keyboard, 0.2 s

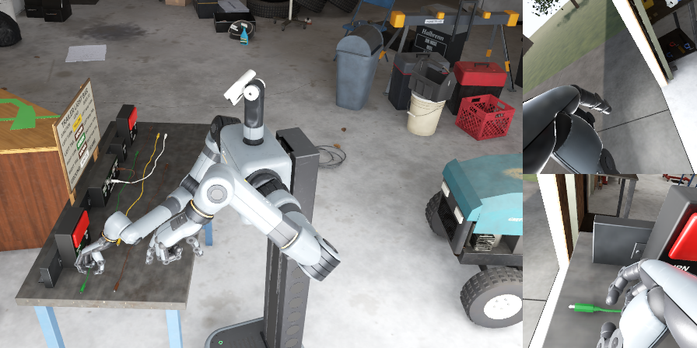R -573 1327 1252, -1 89 -46, -94 15 31, 11, tips 17 27 107, 26 66 109, 6 44 75, -13 40 67. L -178 826 836, 0 100 0, 94 0 34, 71, tips 17 13 122, 29 -105 124, 6 -44 75, -13 -40 67. Base. Camera 2251, 2 57 82, 100 -3 0

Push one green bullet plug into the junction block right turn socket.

R> a15 f19 s7 i1 q2
